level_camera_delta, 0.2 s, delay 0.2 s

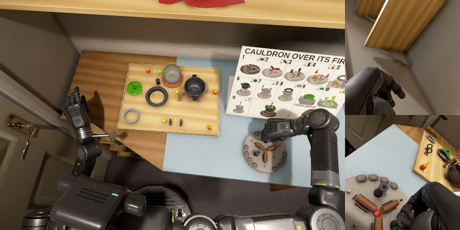R 339 891 248, -2 100 -2, -99 -2 14, 6, tips 15 31 125, 16 59 126, 7 45 63, -10 43 56, -22 42 51. L -388 774 405, -25 24 94, 9 97 -23, 22, tips 15 -21 124, 15 -72 125, 7 -43 74, -10 -40 66, -22 -39 60. Base. Camera 927, -4 93 37, 100 4 0

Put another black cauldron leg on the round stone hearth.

R500500500500500500511t500492500i499510499m500498504r500499504l501498502 L500500500500500500501t500499500i500500500m500500500r500500499l501500499 B500500500
